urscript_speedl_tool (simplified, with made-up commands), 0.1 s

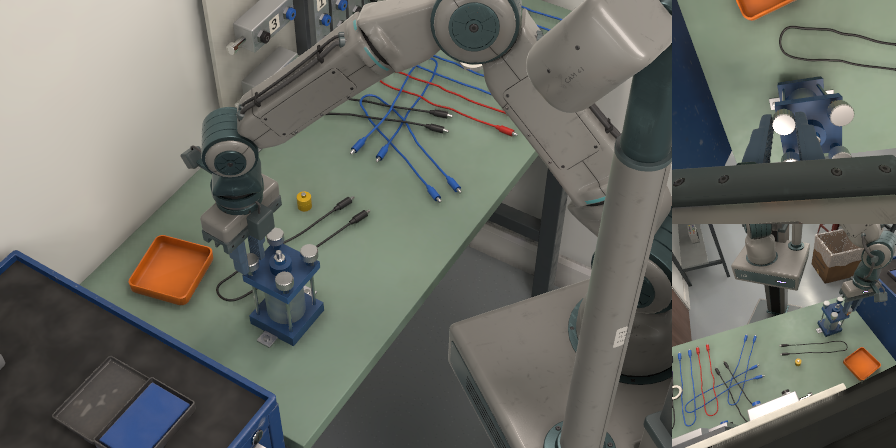R -179 1188 1026, 0 100 0, 61 0 79, 23. Base. Camera 1336, -4 74 67, 100 5 0

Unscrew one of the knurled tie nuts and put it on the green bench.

speedl(in_tool([0.000, 0.000, 0.000, 0.00, 0.04, -2.24]), a=5)
rq_move(255)
set_base([0.000, 0.000, 0.00])
